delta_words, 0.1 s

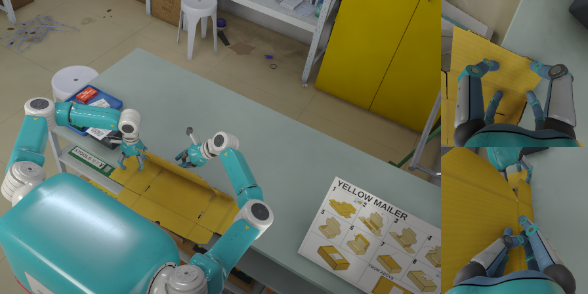R -47 1163 985, -71 69 14, 70 68 20, 0, tips 0 20 110, 18 0 130, 0 25 131, -14 0 130. L -225 1257 1055, 0 100 0, -67 1 74, 68, tips 0 41 123, 41 0 123, 0 -40 123, -40 0 123. Base. Camera 2072, 6 73 68, 100 -9 0

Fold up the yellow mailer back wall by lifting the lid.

R left 16 down 29 away 12 cw 6 tipright 2t500502498i500500500m500496499r494500501 L down 18 near 1 tipaway 0 open 3t500500500i500500502m500496501r497500501 B500500500
